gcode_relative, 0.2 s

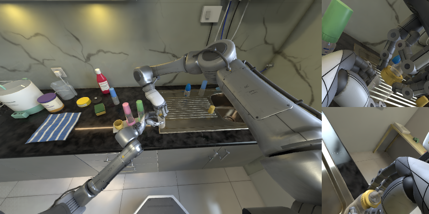R 550 -11 1009, -2 -7 -100, -82 -56 6, 29, tips 15 26 134, 28 72 136, 7 70 134, -11 47 60. L 550 -14 957, 19 -93 -31, -98 -20 1, 33, tips 15 -26 133, 25 -74 135, 7 -76 135, -11 -74 131. Camera 138 -1 1466, 71 -2 -70, -3 -100 0

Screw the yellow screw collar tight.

T1 G91 G1 X0.1 Y0.1 Z-0.4 A-0.1 B-1.3 C-22.4 S13.9
T1 M100 (thumb) 0.0 -0.1 -0.9
T2 G91 G1 X0.0 Y0.0 Z0.0 A0.0 B0.0 C0.0 S18.8
